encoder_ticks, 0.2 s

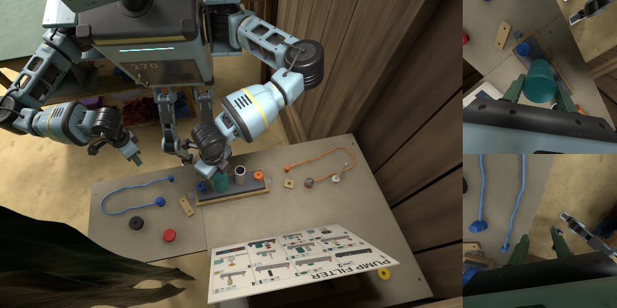R joints 102 32 -87 120 78 -92 132, 399 -101 86, 1 0 -100, -72 -70 -1, 44. L joints 128 42 -109 105 -84 78 113, 496 205 135, 1 0 -100, -78 62 0, 57. Torso joints 421. Base. Camera 839 288 889, -48 -4 -87, 1 100 -6
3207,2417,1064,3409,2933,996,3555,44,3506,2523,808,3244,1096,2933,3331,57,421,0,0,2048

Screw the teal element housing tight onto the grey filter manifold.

3206,2417,1063,3408,2932,997,3554,44,3489,2525,830,3240,1088,2949,2996,48,421,0,0,2048
